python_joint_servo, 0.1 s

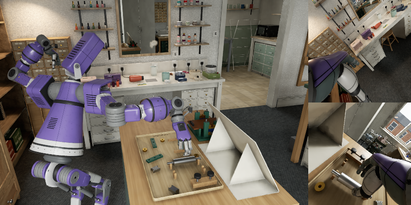R joints 117 143 -89 98 57 -97 101, -51 -695 951, 0 1 -100, -84 -54 0, 40, tips 15 19 124, 24 74 125, 6 74 125, -10 40 66. L joints 146 78 -62 112 84 -114 47, 402 380 1205, 0 0 -100, -94 -34 0, 96, tips 15 12 123, 21 -106 124, 4 -106 125, -13 -107 122. Torso joints 374. Base. Camera -980 -870 1580, 88 30 -37, 32 -95 -2
right.servo_j([2.042, 2.495, -1.548, 1.716, 0.987, -1.691, 1.758])
right.gripper.move(0.040)
right.move_thumb(0.015, 0.019, 0.124)
right.move_index(0.024, 0.074, 0.125)
right.move_middle(0.006, 0.074, 0.125)
right.move_ring(-0.010, 0.040, 0.066)
left.servo_j([2.548, 1.354, -1.090, 1.957, 1.474, -1.989, 0.825])
left.gripper.move(0.096)
left.move_thumb(0.015, 0.012, 0.123)
left.move_index(0.021, -0.106, 0.124)
left.move_middle(0.004, -0.106, 0.125)
left.move_ring(-0.013, -0.107, 0.122)
torso.move(0.374)
base.move(0.000, 0.000, 0.000)

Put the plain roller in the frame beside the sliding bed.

right.servo_j([2.052, 2.504, -1.572, 1.705, 0.974, -1.677, 1.776])
right.move_index(0.024, 0.075, 0.125)
